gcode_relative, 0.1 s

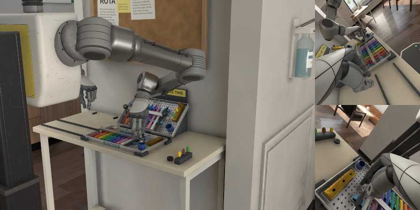R 451 -99 51, 0 0 -100, -97 -25 1, 15, tips 16 34 134, 21 67 136, 6 63 135, -11 47 61. L 469 249 117, 0 0 -100, -2 100 0, 4, tips 16 -35 134, 17 -61 136, 7 -49 68, -11 -47 61. Camera -645 -1021 545, 77 59 -25, 60 -80 -1

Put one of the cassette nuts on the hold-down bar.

T1 G91 G1 X-0.5 Y-0.4 Z-0.1 A0.2 B0.1 C-11.8 S0.6
T1 M100 (middle) 0.3 1.0 0.1
T2 G91 G1 X0.1 Y-0.1 Z0.0 A0.0 B0.0 C0.0 S4.1
